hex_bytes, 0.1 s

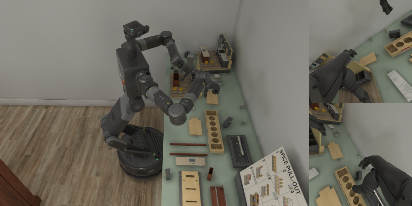R 344 1054 1166, 0 100 0, 88 0 47, 63, tips 15 8 125, 24 85 125, 6 86 125, -10 40 66, -21 39 59. L 245 1112 1389, 8 100 -1, -100 8 -5, 96, tips 14 35 108, 22 -128 108, 4 -128 110, -13 -123 109, -31 -117 93. Base. Camera 2124, -2 69 72, 100 3 0

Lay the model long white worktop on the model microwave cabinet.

80080080080080080058C8008008008008008008008008008008008008008008008008008008008008000008008008008008008008008008008027E27F97FE7F57EC800800800
